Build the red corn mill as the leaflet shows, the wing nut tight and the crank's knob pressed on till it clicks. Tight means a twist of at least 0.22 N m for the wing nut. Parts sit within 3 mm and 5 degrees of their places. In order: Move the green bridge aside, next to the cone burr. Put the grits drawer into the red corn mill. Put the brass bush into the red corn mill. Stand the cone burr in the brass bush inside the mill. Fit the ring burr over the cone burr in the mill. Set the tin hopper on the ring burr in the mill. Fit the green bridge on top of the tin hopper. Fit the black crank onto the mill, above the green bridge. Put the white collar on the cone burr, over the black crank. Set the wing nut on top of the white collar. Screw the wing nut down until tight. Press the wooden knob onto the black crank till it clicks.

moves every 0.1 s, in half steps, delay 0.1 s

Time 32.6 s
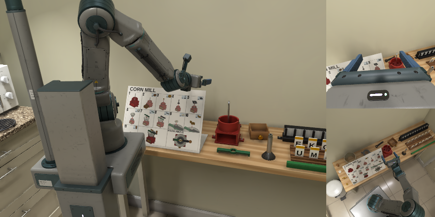C523 R531588541546526585587508451110e455510455

hold
R506496499498504499500
R511492499498510499500
R523486498497518497500
R534480494494526495500
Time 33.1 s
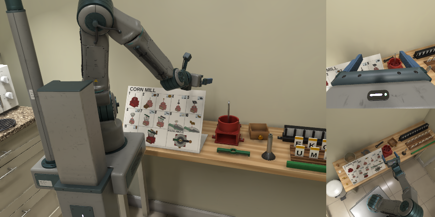C523 R533587541550526583585508447110e453509457

R546476491492532494500
R552476491492536494460
R557478490492538494460
R563482490491536495460
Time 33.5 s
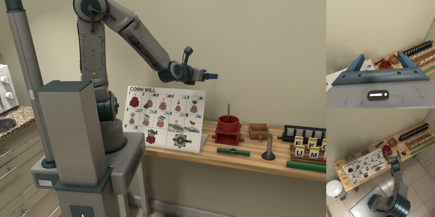C523 R542583539568528568571501429083e447502475

R560490490493528496478
R553504492494518501500e503502660
R547528497492514506500e521518670
R544564494490514512500e542534659
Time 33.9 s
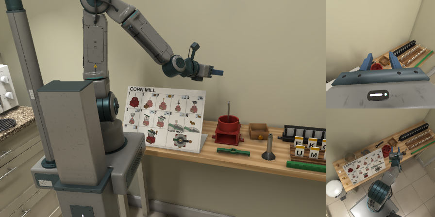C523 R553582537579531554557496418048e445500502

R539592493487516515500e557548648
R532612493486518520500e565560629
R528618492487518523500
R525620492488518524500
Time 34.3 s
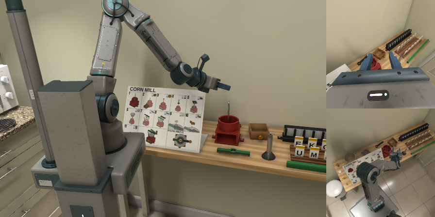C523 R561600536579545542548496412048e456509532

R522620492489518522500
R519618492489518522500
R518618494491516524500
R515618494492516525500
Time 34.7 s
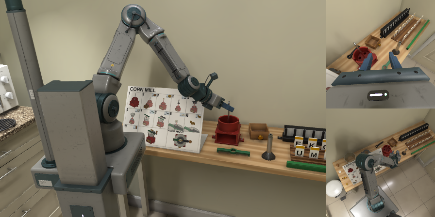C523 R566624534575560528538496408048e469523549

R514620493494518526500
R512620495494518526500
R512616495495518525500
R512610495497516523500e555564512
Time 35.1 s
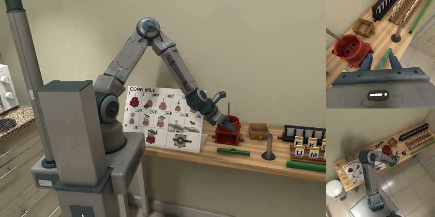C523 R569649533566573517527498404048e481537556

R508592496499514520500e549552504
R505568497500510516500e538538498
R501540498500506510500e522520495
R500518500
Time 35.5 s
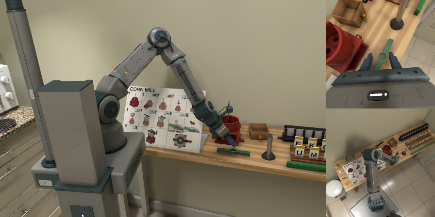C523 R571666532557581511518500402048e491548557

hold
R500498500
hold
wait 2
R507514495
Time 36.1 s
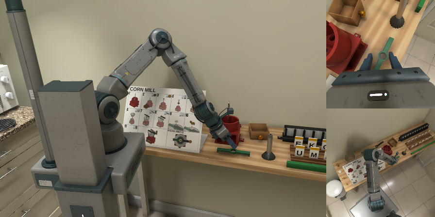C523 R571667532556582510518500402048e492549557

R512528492500502500500
R514536493
R510532498
R504520498
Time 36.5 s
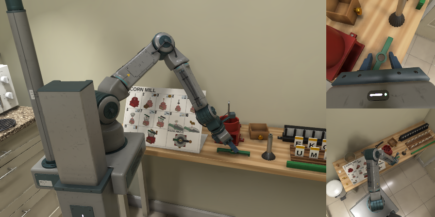C523 R572671531556582510517500402048e495554558

hold
hold
R500500500500500500460
R500500500500500500460
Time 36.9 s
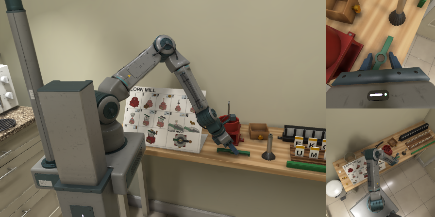C523 R573674531557582510517500402048e496556558

R500500500500500500460
R500500500500500500490
R500500500500500500490
R500500500500500500490
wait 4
R501486498
R503474497
R509470492500504500500
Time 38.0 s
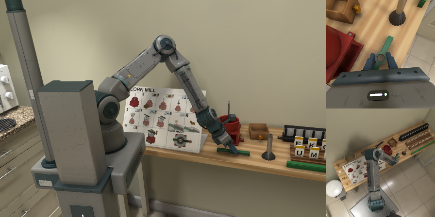C523 R573674531557582510517500402034e496556558

R516476487500508500500
R533474476500514500500
R549470463500518500500
R559478450502522501500
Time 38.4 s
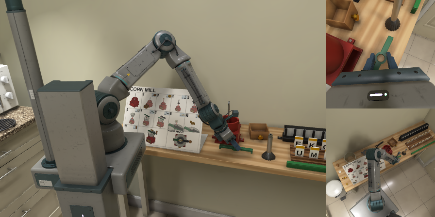C523 R577668528557582507512500401034e497551554

R562496450502524501500
R554522454500524500500
R541540466501520498500
R524544481501512498500
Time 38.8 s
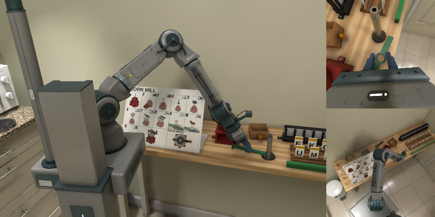C523 R588667518557582498496500400034e505550544

R511534493
R501518498498502499500
hold
hold
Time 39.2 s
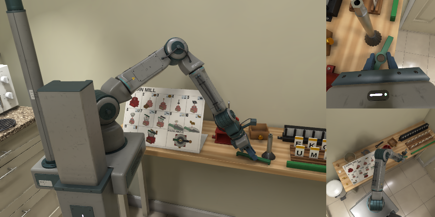C523 R592674516557582495491500400034e508558545

hold
R498502499500500500512
hold
hold
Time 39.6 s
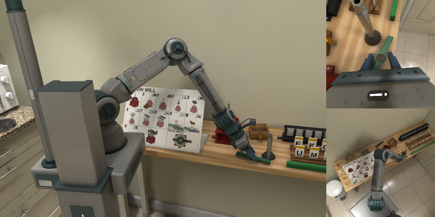C523 R591674516557582494490500400045e508558545

hold
R502496501
R502480501
R502464501500498500500
R502452504500492500500
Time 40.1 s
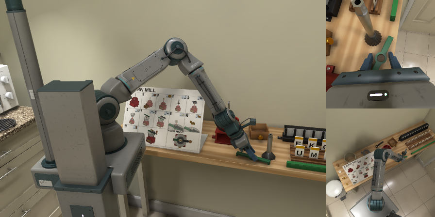C523 R592673516557582494490500400046e508557545

R505446509500484500500
R509444515500474500500
R512446520502468501500
R512446523502464501500
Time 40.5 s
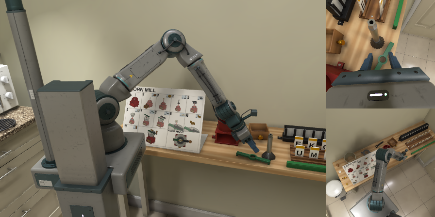C523 R592663518558582500501500400046e506547539

R515446526500462500500
R514450530500460500500e497468456
R514454530500460500500e498478467
R514462530500460500500
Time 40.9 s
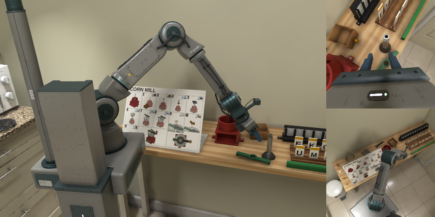C523 R595652523555582515526500404046e506538527

R514466530500460500497
R514474533500460500500
R514480533500460500500
R516488534501460498500
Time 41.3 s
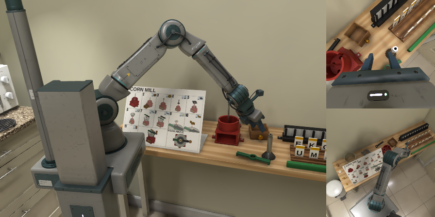C523 R598645529549582530552500415043e506537524

R518496535501460498500
R519508539500460500500
R518520541500462500500
R520532542502462501500
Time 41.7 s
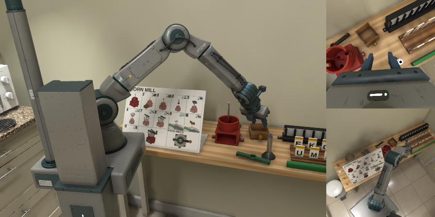C523 R601644535540582541571500430043e510542522

R520540542502462501500
R521546543501460498500
R520548542501460498500
R518546538501462498500
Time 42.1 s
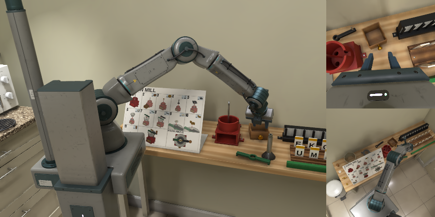C523 R605651543527582550587501452043e518555522

R514542533500466500500
R509534523500474500500
R506524515501482498500
R502512507501490498500
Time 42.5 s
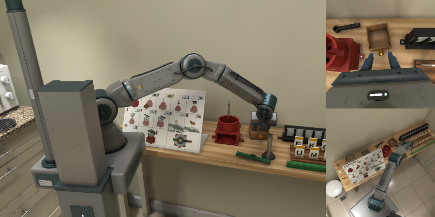C523 R609660550514582555597500476043e524570521

hold
hold
hold
R500518500
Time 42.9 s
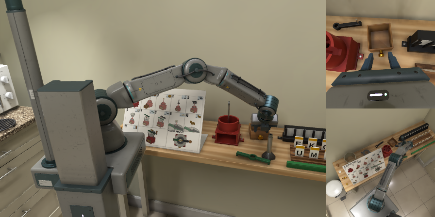C523 R609662551510582556598500482043e525573520

R502538504500498500500
R501556511
R503558518
R502552517
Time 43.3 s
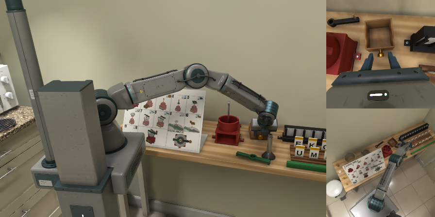C523 R609669552510582556598500483043e526578520

R501538514
R502520507
hold
hold
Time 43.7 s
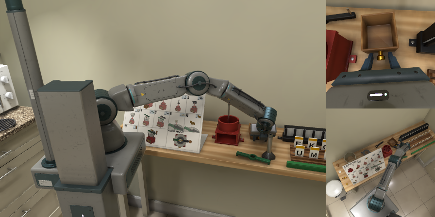C523 R610677555510582556599500483043e527586521

R500500500500500500460
R500500500500500500460
R500500500500500500474
hold
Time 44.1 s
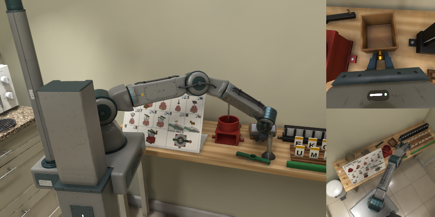C523 R610677555510582556599500483020e527586520

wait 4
R500484500
R500462500
R504432501
R503412500500502500500
R496398492500504500500
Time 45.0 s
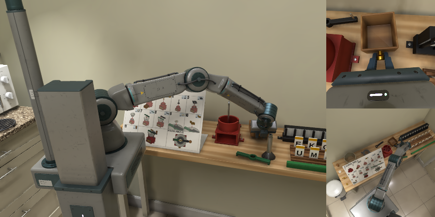C523 R610672555510582556598500483020e527581521

R482396480501506498500
R461408463e465394502
R443422453500504500500e459392497
R429440444499506502500e453396487
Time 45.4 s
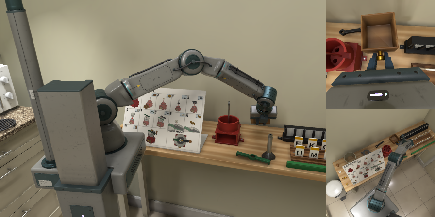C523 R607651551513582556598499479020e521562521

R423452436e453404479
R417466431502504501500
R415472433502504501500
R413482433499504502500
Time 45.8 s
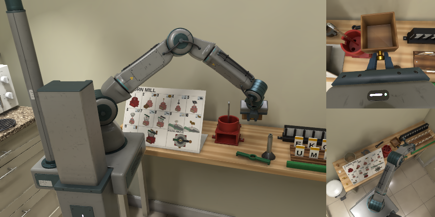C523 R591640539514582556597499476020e512542518

R413490433499504502500
R411504435500506500500
R412520437500506500500
R417546450499506502500
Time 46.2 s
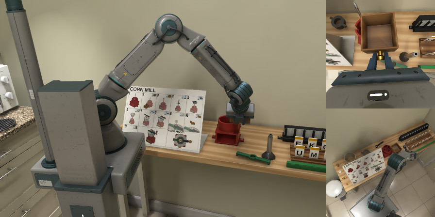C523 R576638528516582555596500473020e503529512

R430568466499506502500
R449590484500506503500
R464600496500506500500
R480602509500506500500
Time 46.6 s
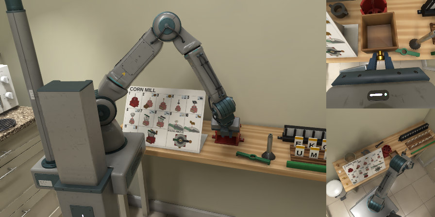C523 R559650520518582555595500468020e504529507

R490594515
R496572517500502500500
R500550513500502500500
R502524507
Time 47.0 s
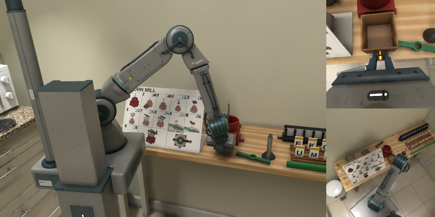C523 R556669522520582554594500466020e513541508

hold
hold
hold
hold
R501504511503498500500
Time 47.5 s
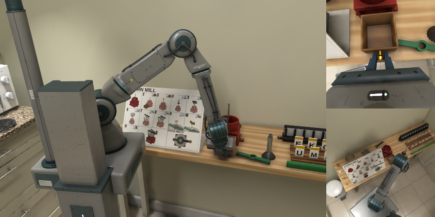C523 R557672523520582554594500465020e515543508

R502510523504496498500
R506510528
R509504530
R515500541
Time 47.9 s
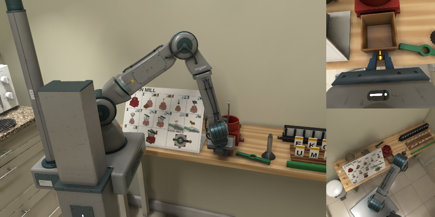C523 R557674526520581555594500466020e516545509

R519500555
R522500567
R524498574503500500500
R522498570
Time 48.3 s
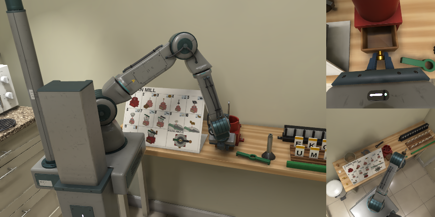C523 R562674538520581555594500466020e515546514

R520500561
R516500547
R510500532
R504500517
